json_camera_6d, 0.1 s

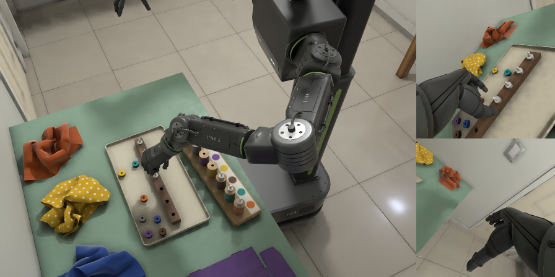R -249 -429 1361, 0 61 79, -96 23 -17, 81, tips 13 -10 103, 18 89 104, 3 90 105, -11 90 102, -24 88 86. L -151 86 1184, 1 61 79, 98 -15 10, 22, tips 13 -15 105, 13 -63 105, 6 -37 62, -8 -34 56, -18 -33 50. Base. Camera 1065, 0 -61 -79
{"right": {"position": [-0.249, -0.429, 1.361], "rotation": [0.288, 0.760, -0.583, -0.958, 0.229, -0.175], "gripper": 0.081, "thumb": [0.013, -0.010, 0.103], "index": [0.018, 0.089, 0.104], "middle": [0.003, 0.090, 0.105], "ring": [-0.011, 0.090, 0.102], "little": [-0.024, 0.088, 0.086]}, "left": {"position": [-0.151, 0.086, 1.184], "rotation": [-0.184, -0.779, 0.599, 0.983, -0.152, 0.104], "gripper": 0.022, "thumb": [0.013, -0.015, 0.105], "index": [0.013, -0.063, 0.105], "middle": [0.006, -0.037, 0.062], "ring": [-0.008, -0.034, 0.056], "little": [-0.018, -0.033, 0.050]}, "base": [0.000, 0.000, 0.000]}

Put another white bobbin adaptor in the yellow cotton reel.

{"right": {"position": [-0.248, -0.429, 1.361], "rotation": [0.288, 0.759, -0.583, -0.958, 0.228, -0.176], "gripper": 0.081, "thumb": [0.013, -0.010, 0.103], "index": [0.018, 0.089, 0.104], "middle": [0.003, 0.090, 0.105], "ring": [-0.011, 0.090, 0.102], "little": [-0.024, 0.088, 0.086]}, "left": {"position": [-0.158, 0.092, 1.194], "rotation": [-0.206, -0.777, 0.595, 0.979, -0.164, 0.125], "gripper": 0.022, "thumb": [0.013, -0.015, 0.105], "index": [0.012, -0.063, 0.105], "middle": [0.006, -0.037, 0.062], "ring": [-0.008, -0.034, 0.056], "little": [-0.018, -0.033, 0.050]}, "base": [0.000, 0.000, 0.000]}
